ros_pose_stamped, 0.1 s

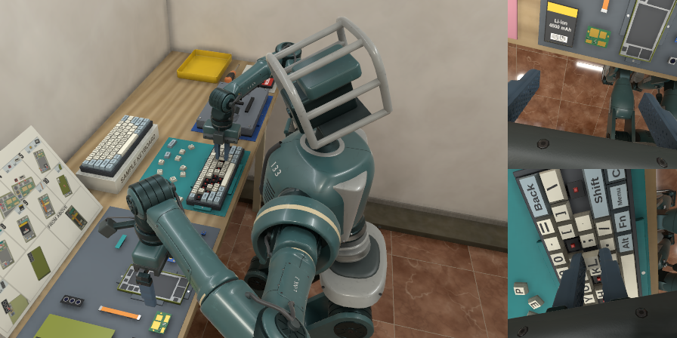R 340 -243 49, 0 0 -100, -100 0 0, 18. L 289 344 205, 0 0 -100, 0 -100 0, 110. Base. Camera 35 795 887, 14 -76 -64, -97 -22 4
right_pose: {position: {x: 0.3403, y: -0.2435, z: 0.0485}, orientation: {x: 0.706, y: -0.708, z: 0.000, w: 0.000}}
right_gripper: {position: 0.0175}
left_pose: {position: {x: 0.2889, y: 0.3441, z: 0.2046}, orientation: {x: 1.000, y: 0.000, z: 0.001, w: 0.001}}
left_gripper: {position: 0.1100}
base: {forward: 0.0000, left: 0.0000, turn_left: 0.000}

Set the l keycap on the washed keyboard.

right_pose: {position: {x: 0.3403, y: -0.2435, z: 0.0465}, orientation: {x: 0.706, y: -0.708, z: -0.001, w: 0.000}}
right_gripper: {position: 0.0137}
left_pose: {position: {x: 0.2889, y: 0.3441, z: 0.2047}, orientation: {x: 1.000, y: 0.000, z: 0.001, w: 0.001}}
base: {forward: 0.0000, left: -0.0002, turn_left: 0.000}
